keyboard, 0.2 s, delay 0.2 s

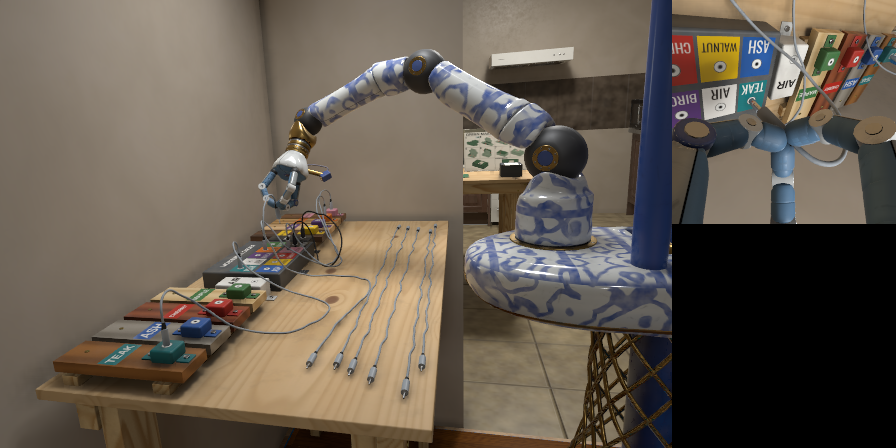R -157 213 1112, -34 78 -53, -44 -63 -64, 2, tips 0 -6 130, 9 4 133, -9 4 133. Base. Camera 395, -1 23 97, 100 6 0

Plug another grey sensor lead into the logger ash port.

> a9 f23 s14 k1 e1 j1 x2
